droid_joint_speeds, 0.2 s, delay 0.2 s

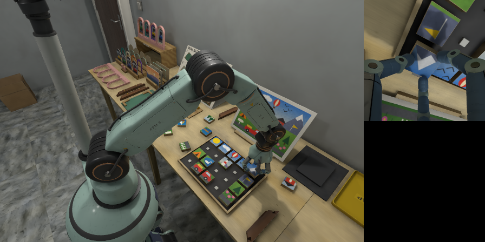R joints 19 42 93 4 39 -116, 503 -176 63, 0 0 -100, -8 100 0, 43, tips 0 -26 145, 28 14 147, -28 14 147. Torso joints 295. Base. Camera 0 -418 805, 36 63 -69, 85 -53 -4

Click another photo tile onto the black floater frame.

[0.01, -0.01, 0.03, 0.04, -0.06, -0.06, 0.80, 0.000, 0.000, 0.000, 0.000, 0.000, 0.000, 0.000, 0.000, 0.000, 0.000, 0.000, 0.000, 0.00]
